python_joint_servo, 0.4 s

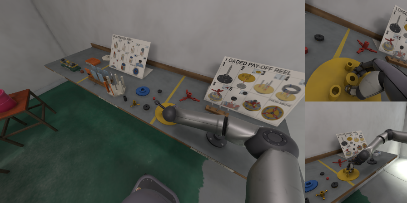R joints 98 6 69 98 49 70 -43, 502 153 23, 15 39 -91, 93 -37 0, 23, tips 13 22 105, 20 58 105, 5 57 106, -8 34 55. Torso joints 716. Base. Head 32 48. Camera 118 41 548, 57 35 -74, 52 -85 0
arm.servo_j([1.716, 0.109, 1.205, 1.719, 0.859, 1.222, -0.748])
arm.gripper.move(0.023)
arm.move_thumb(0.013, 0.022, 0.105)
arm.move_index(0.020, 0.058, 0.105)
arm.move_middle(0.005, 0.057, 0.106)
arm.move_ring(-0.008, 0.034, 0.055)
torso.move(0.716)
base.move(0.000, 0.000, 0.000)
head.move(0.551, 0.836)

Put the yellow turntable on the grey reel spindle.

arm.servo_j([1.741, 0.120, 1.223, 1.736, 0.887, 1.236, -0.759])
arm.gripper.move(0.007)
arm.move_thumb(0.015, 0.040, 0.099)
arm.move_index(0.019, 0.047, 0.103)
arm.move_middle(0.005, 0.046, 0.101)
arm.move_ring(-0.008, 0.034, 0.051)
